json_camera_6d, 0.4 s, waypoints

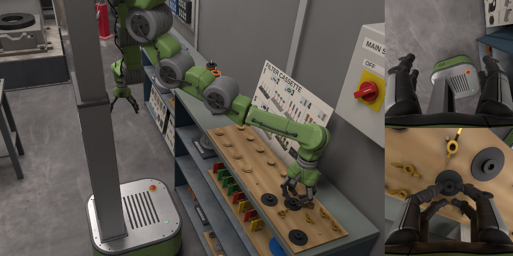R 351 235 1145, -3 82 56, -78 -37 50, 18, tips 19 -16 147, 18 18 146, -18 13 145, -18 -11 145. L -387 -105 1920, -3 82 57, 100 2 1, 126, tips 18 74 147, 18 -74 147, -18 -74 147, -18 74 147. Base. Camera 1622, 3 -82 -57
{"right": {"position": [0.351, 0.235, 1.145], "rotation": [-0.625, 0.424, -0.655, -0.780, -0.374, 0.502], "gripper": 0.018, "thumb": [0.019, -0.016, 0.147], "index": [0.018, 0.018, 0.146], "middle": [-0.018, 0.013, 0.145], "ring": [-0.018, -0.011, 0.145]}, "left": {"position": [-0.387, -0.105, 1.920], "rotation": [0.004, -0.567, 0.824, 1.000, 0.024, 0.012], "gripper": 0.126, "thumb": [0.018, 0.074, 0.147], "index": [0.018, -0.074, 0.147], "middle": [-0.018, -0.074, 0.147], "ring": [-0.018, 0.074, 0.147]}, "base": [0.000, 0.000, 0.000]}

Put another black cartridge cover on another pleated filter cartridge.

{"right": {"position": [0.346, 0.199, 1.138], "rotation": [-0.624, 0.423, -0.657, -0.781, -0.375, 0.500], "gripper": 0.003, "thumb": [0.019, -0.006, 0.142], "index": [0.018, 0.004, 0.141], "middle": [-0.018, 0.004, 0.142], "ring": [-0.018, -0.002, 0.141]}, "left": {"position": [-0.386, -0.105, 1.920], "rotation": [0.018, -0.564, 0.826, 0.999, 0.032, 0.000], "gripper": 0.126, "thumb": [0.018, 0.074, 0.147], "index": [0.018, -0.074, 0.147], "middle": [-0.018, -0.074, 0.147], "ring": [-0.018, 0.074, 0.147]}, "base": [0.000, 0.001, 0.000]}
